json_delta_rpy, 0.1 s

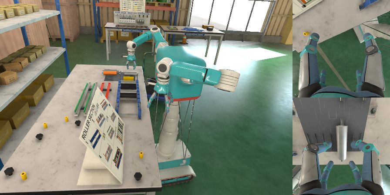R 281 -465 939, 1 0 -100, -82 -57 -1, 66, tips 0 -40 123, 40 0 123, 0 40 123, -39 0 123. L 275 420 1067, 0 0 -100, 21 -98 0, 126, tips 0 73 123, 73 0 123, 0 -73 123, -73 0 123. Base. Camera 586 1228 1586, -24 -84 -49, -97 24 6

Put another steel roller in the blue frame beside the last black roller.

{"right": {"position": {"x": 0.6, "y": -0.3, "z": -2.0}, "grip": 0.53}}
